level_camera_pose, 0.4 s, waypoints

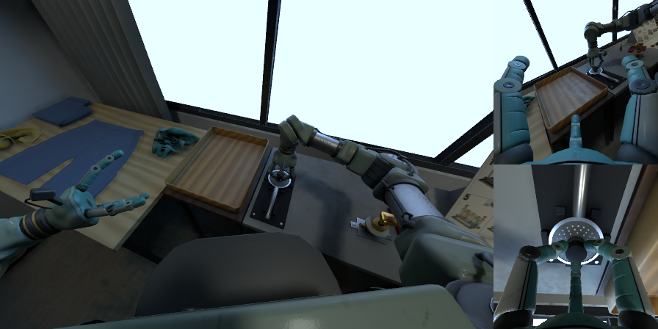R 147 562 436, 0 100 0, -69 0 73, 27, tips 0 -21 146, 19 11 146, -18 11 146. L -281 342 233, 79 7 62, 61 -28 -74, 142, tips 0 82 147, 71 -41 147, -71 -41 147. Base. Camera 615, 0 75 66, 100 0 0
R537641359500600500431500573027t500500500i500500500m500500500 L430585308579507562561472426142t500500500i500500500m500500500 B500500500

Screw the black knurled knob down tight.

R536640359500600500426500567015i500501501
